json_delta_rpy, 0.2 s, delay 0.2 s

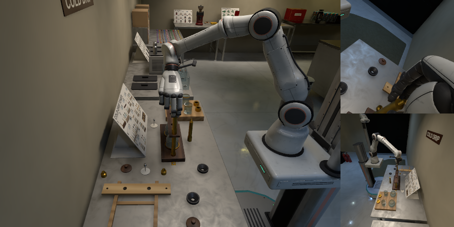R 526 -177 303, 0 0 -100, 3 100 0, 14, tips 21 49 176, 34 84 178, 9 85 178, -15 57 93, -30 55 85. Base. Camera 618 702 840, -7 -85 -53, -100 6 3

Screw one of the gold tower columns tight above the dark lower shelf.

{"arm": {"position": {"x": -1.4, "y": 1.1, "z": 0.4}, "rotation": {"roll": 0.1, "pitch": 0.4, "yaw": -20.5}, "grip": 0.00, "ring": {"ring_x": -0.1, "ring_y": 0.0, "ring_z": -3.1}, "little": {"little_x": -0.1, "little_y": 0.2, "little_z": -2.7}}}
